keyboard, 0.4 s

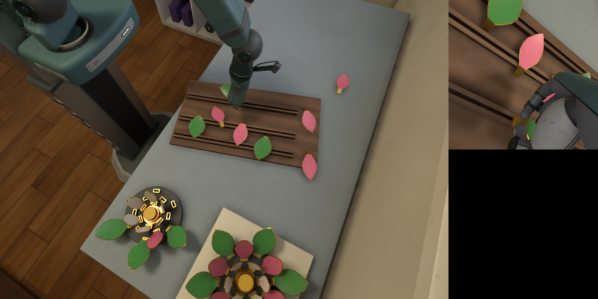R 33 638 468, 15 81 56, -43 57 -70, 1, tips 17 35 106, 19 57 108, 6 45 63. Base. Camera 710, -4 92 39, 100 4 0

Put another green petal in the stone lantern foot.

> a11 r2 s23 k9 e36 j21 x1
